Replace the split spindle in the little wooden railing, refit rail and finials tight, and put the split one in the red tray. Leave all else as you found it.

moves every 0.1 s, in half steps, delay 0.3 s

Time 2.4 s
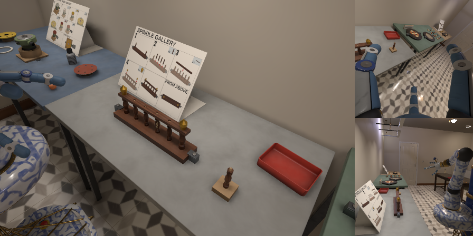C540 R443554321594533492489506401142t500418647i571541647m429541647e339520394

hold
B500497500
B501491500
B502482500
B503473500
B503464500
B504456500
B504450500
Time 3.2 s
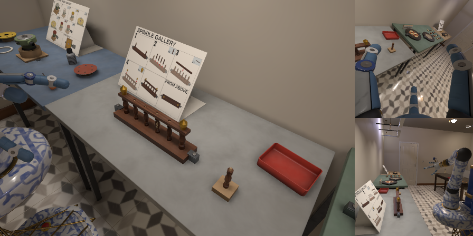C540 R447554318594533492489505401142t500418647i571541647m429541647e342520391

B505446500
B505443500
B506441500
B506440500
B506440500
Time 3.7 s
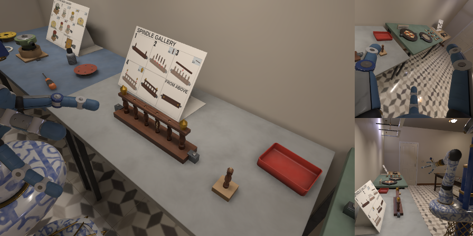C540 R466554301594533492489506401142t500418647i571541647m429541647e361520375

B505443500
B505447500
B504452500
B504458500
B503465500
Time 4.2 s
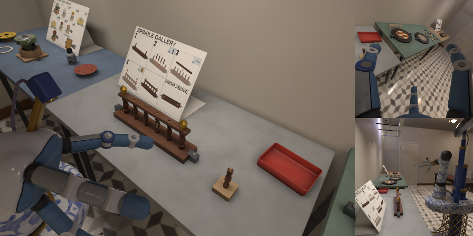C540 R491554281594533492489506401142t500418647i571541647m429541647e385520355

B502474501
B501484500
B501492500
hold
hold
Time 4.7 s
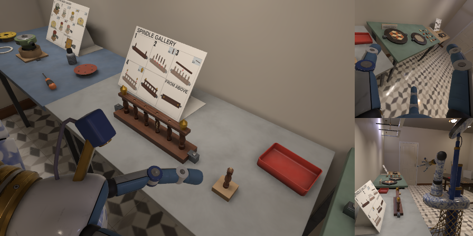C540 R506554268594533492489506401142t500418647i571541647m429541647e401520341

hold
hold
R506488508508496502500t500502500i499499500m501499500
R513474517516492501500t500507500i494497500m506497500
R522460529528488504500t500512500i490494500m510494500
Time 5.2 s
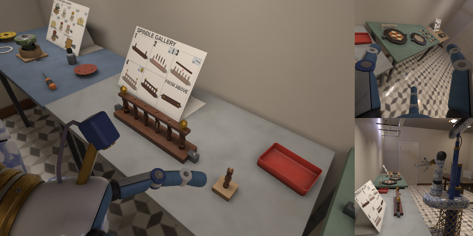C540 R506554268594533492489506401142t500418647i571541647m429541647e403520340

R530450540539484508500t500511500i490495500m510495500
R535450550545480511500t500509500i491495500m509495500
R537454554549480515500t500506500i491495500m509495500
R537462558549480521500t500505500i491494500m509494500e533474454
R538470560546482527500t500505500i491495500m509495500
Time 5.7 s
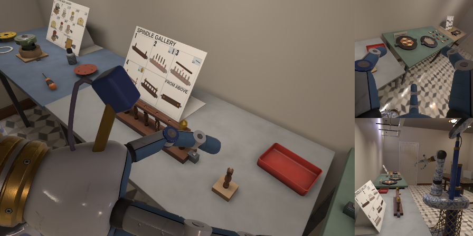C540 R512545276592537510499529404123t500431647i560535647m440535647e404517335

R538478564544482532500t500506500i491495500m509495500
R536484568542484536500t500507500i491495500m509495500
R534490572536486542500t500508500i491494500m510494500
R533494578531488546500t500508500i490494500m510494500
R529498582527490549500t500508500i490494500m510494500
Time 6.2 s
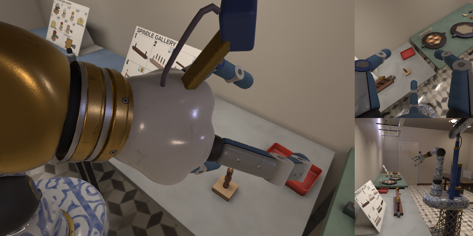C540 R521537293577547543501566425097t500440647i547527647m453527647e412510323

R527504587521492553500t500508500i489494500m510494500
R521512591511496555500t500509500i489494500m511494500
R516520597505498556500t500512500i489494500m511494500
R508530602497500554500t500512499i495497499m505497499
R500540604489504553500t500513499i495497499m505497499
